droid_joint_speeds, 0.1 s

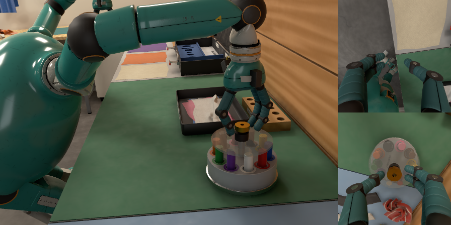R joints 89 133 -70 72 119 -93 -21, 296 -705 128, 0 1 -100, 98 -21 0, 43, tips 0 -31 146, 12 29 147, -12 30 147. L joints 145 85 -70 108 -58 113 17, 426 245 232, 1 0 -100, 71 -71 0, 42, tips 0 30 146, 12 -29 147, -12 -29 146. Torso joints 296. Base. Camera -164 -1115 433, 51 76 -40, 81 -58 -7

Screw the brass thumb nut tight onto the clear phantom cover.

[0.19, -0.03, -0.05, -0.01, -0.13, -0.08, -1.82, 0.66, 0.000, 0.000, 0.000, 0.000, 0.000, 0.000, 0.000, 0.000, 0.000, 0.00, 0.00, 0.00, 0.00, 0.00, 0.00, 0.00, 0.67, 0.000, 0.000, 0.000, 0.000, 0.000, 0.000, 0.000, 0.000, 0.000, 0.000, 0.000, 0.000, 0.00]
